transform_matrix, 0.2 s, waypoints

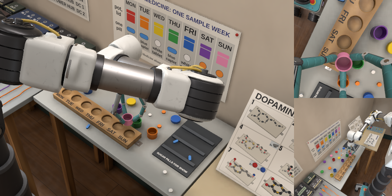R 389 -227 877, 0 0 -100, 99 -17 0, 32, tips 0 -21 198, 20 12 199, -20 12 199. Base. Camera -352 -718 1805, 64 36 -68, 51 -86 2
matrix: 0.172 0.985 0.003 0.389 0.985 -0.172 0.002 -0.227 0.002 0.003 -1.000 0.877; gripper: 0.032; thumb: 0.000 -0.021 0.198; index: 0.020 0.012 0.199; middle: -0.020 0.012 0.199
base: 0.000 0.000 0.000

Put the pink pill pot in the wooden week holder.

matrix: 0.172 0.985 -0.003 0.369 0.985 -0.172 0.000 -0.245 -0.001 -0.003 -1.000 0.855; gripper: 0.017; thumb: 0.000 -0.006 0.194; index: -0.002 0.000 0.192; middle: 0.002 0.000 0.191
